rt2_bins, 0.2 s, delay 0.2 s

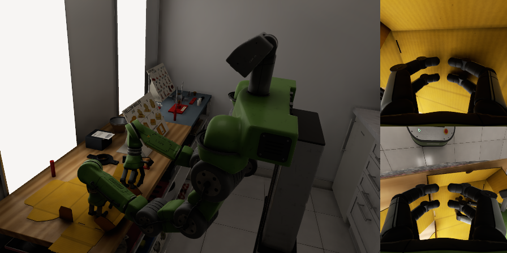R 483 -86 89, -9 25 -96, 3 97 25, 14, tips 18 -15 131, 18 15 131, -18 15 131, -18 -16 132. L 566 2 7, 0 -32 -95, 4 95 -32, 14, tips 18 15 131, 18 -15 131, -18 -15 130, -18 15 131. Base. Camera -18 826 848, 26 -88 -40, -94 -32 8

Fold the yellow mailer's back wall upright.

0 158 126 133 123 110 128 226 128 128 128 128 128 128 128 128 128 128 128 128 129 128 127 128 128 128 214 128 128 128 128 128 128 128 128 128 128 128 128 128 128 128
